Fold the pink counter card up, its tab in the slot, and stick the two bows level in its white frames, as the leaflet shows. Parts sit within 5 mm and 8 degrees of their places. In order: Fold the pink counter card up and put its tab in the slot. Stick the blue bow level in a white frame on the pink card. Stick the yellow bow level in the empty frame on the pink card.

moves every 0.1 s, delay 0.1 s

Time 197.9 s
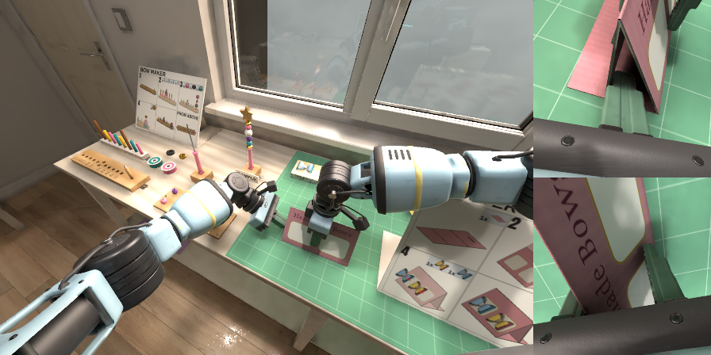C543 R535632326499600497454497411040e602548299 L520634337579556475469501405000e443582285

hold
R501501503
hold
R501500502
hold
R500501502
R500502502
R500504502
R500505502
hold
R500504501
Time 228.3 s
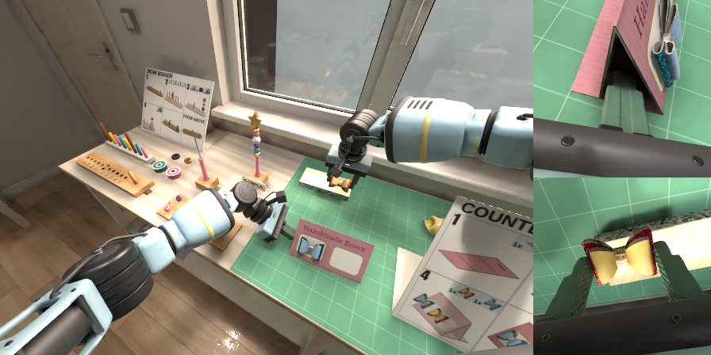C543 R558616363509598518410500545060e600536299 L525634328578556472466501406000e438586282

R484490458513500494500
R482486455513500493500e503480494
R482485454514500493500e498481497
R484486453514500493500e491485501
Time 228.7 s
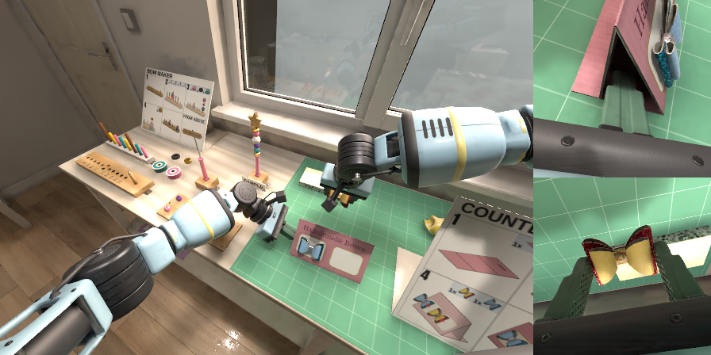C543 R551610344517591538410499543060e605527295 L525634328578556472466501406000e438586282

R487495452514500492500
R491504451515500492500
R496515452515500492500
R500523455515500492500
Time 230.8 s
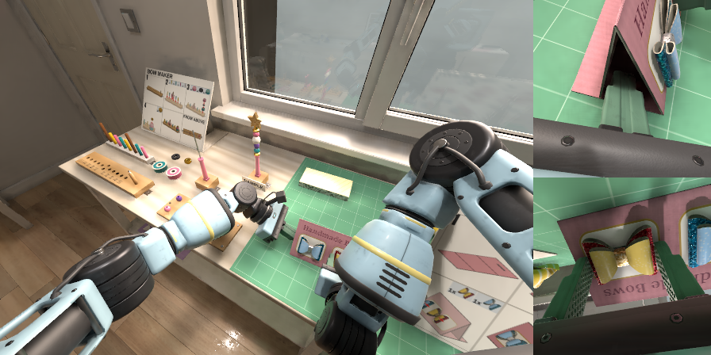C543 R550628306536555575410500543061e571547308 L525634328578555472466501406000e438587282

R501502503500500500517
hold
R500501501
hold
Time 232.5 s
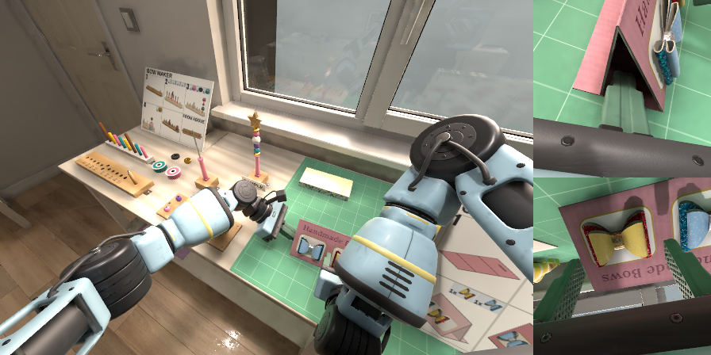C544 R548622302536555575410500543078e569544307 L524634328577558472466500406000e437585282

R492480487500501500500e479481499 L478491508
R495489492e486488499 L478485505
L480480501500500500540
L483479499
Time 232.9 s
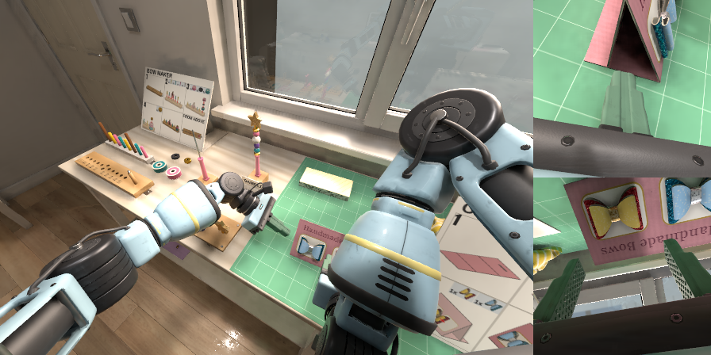C544 R545614297536555575410500543078e561536307 L514629331577558472466500406000e430583283

L488484499
L494491500
L498498499
hold
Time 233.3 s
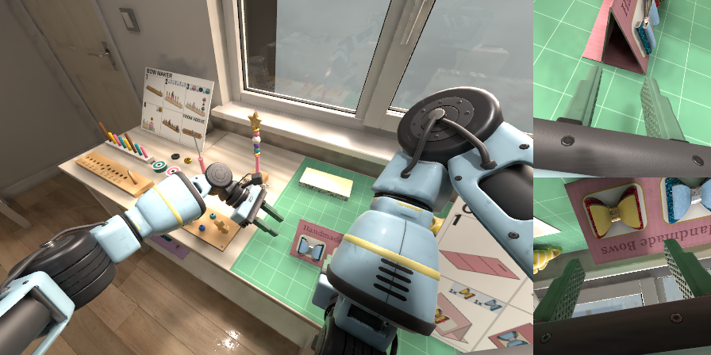C544 R545614297536555575410500543078e560536307 L509622331577558473466500406040e423581283

R500500500 L500501500
hold
hold
hold
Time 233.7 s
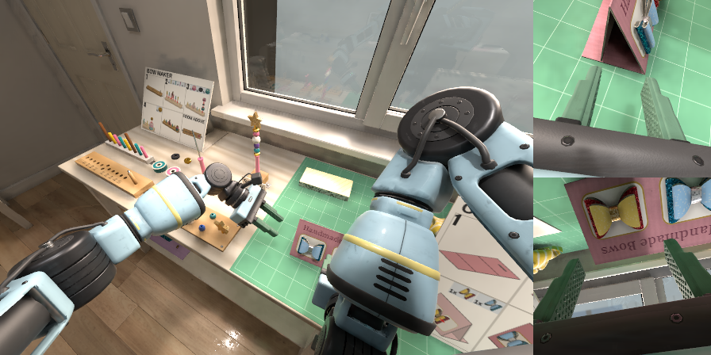C544 R545614297536555575410500543078e560536307 L509622331577558473466500406040e423581283

hold
hold
hold
hold
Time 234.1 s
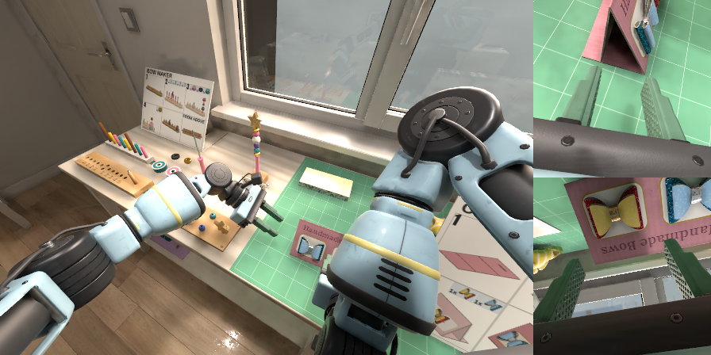C544 R545614297536555575410500543078e560536307 L509622331577558473466500406040e423581283

hold
hold
hold
hold
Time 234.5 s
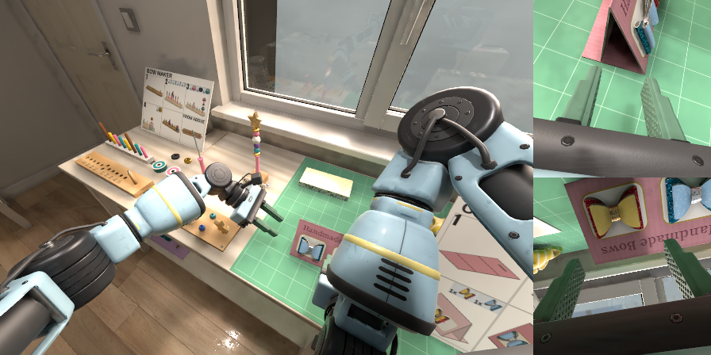C544 R545614297536555575410500543078e560536307 L509622331577558473466500406040e423581283

done
